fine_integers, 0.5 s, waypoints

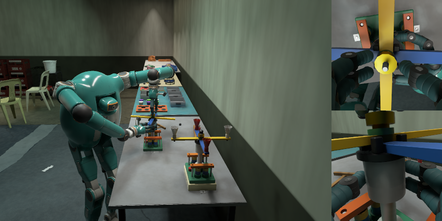R 392 136 945, 8 100 0, 100 -8 -1, 42, tips 0 -32 145, 12 28 146, -12 27 147. L 393 149 1030, 1 -3 -100, 50 -87 3, 31, tips 0 24 145, 12 -24 147, -12 -24 146. Base. Camera 1394 -1024 1506, -58 76 -29, 79 61 1
39231,13581,94540,-12703,-11648,-12635,4222,0,-3196,14531,1152,2759,14634,-1151,2714,14650,39291,14916,102987,30063,8000,86,3083,0,2387,14481,1152,-2423,14671,-1152,-2391,14647,0,0,0

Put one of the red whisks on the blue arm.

39204,13556,94515,-12666,-11687,-12600,2729,0,-1748,14149,1151,1706,14414,-1152,1968,14490,45593,22009,103470,28824,11897,81,6156,0,3987,14581,1152,-3900,14661,-1152,-3877,14655,-1,-1,1
